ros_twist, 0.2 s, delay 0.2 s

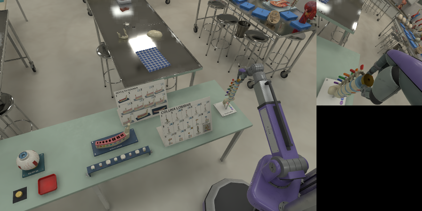R 509 -502 361, 0 1 -100, 60 -80 -1, 8, tips 14 28 121, 15 66 123, 6 35 84, -9 31 76, -18 32 67. Base. Camera 402 798 1390, 34 -55 -76, -83 -56 3

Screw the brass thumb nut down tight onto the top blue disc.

twist: {linear: {x: -0.002, y: 0.000, z: -0.002}, angular: {x: 0.01, y: 0.00, z: -1.95}}
gripper: {position: 0.000}
thumb: {thumb_x: -0.006, thumb_y: -0.025, thumb_z: 0.019}
index: {index_x: -0.009, index_y: 0.025, index_z: 0.017}
middle: {middle_x: 0.000, middle_y: 0.000, middle_z: -0.011}
ring: {ring_x: 0.000, ring_y: -0.002, ring_z: -0.009}
little: {little_x: 0.000, little_y: -0.006, little_z: -0.012}
cmd_vel: {linear: {x: 0.000, y: 0.000}, angular: {z: 0.00}}
